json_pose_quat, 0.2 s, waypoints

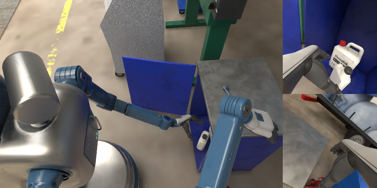R 841 32 822, 0 0 -100, 100 0 0, 136, tips 21 -15 175, 30 148 177, 6 149 178, -18 150 173, -40 147 146. L 751 328 212, 63 -40 -66, -54 -84 0, 136, tips 22 16 175, 30 -146 178, 6 -149 178, -18 -150 173, -40 -147 146. Camera 438 -358 1711, -5 57 -82, 100 -2 -7
{"right": {"position": [0.841, 0.032, 0.822], "rotation": [0.000, -0.707, -0.707, 0.001], "gripper": 0.136, "thumb": [0.021, -0.015, 0.175], "index": [0.030, 0.148, 0.177], "middle": [0.006, 0.149, 0.178], "ring": [-0.018, 0.150, 0.173], "little": [-0.040, 0.147, 0.146]}, "left": {"position": [0.751, 0.328, 0.212], "rotation": [0.115, 0.875, -0.254, 0.395], "gripper": 0.136, "thumb": [0.022, 0.016, 0.175], "index": [0.030, -0.146, 0.178], "middle": [0.006, -0.149, 0.178], "ring": [-0.018, -0.150, 0.173], "little": [-0.040, -0.147, 0.146]}}

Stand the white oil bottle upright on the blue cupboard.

{"left": {"position": [0.761, 0.321, 0.202], "rotation": [0.113, 0.877, -0.248, 0.396], "thumb": [0.022, 0.016, 0.176], "index": [0.030, -0.149, 0.177]}}
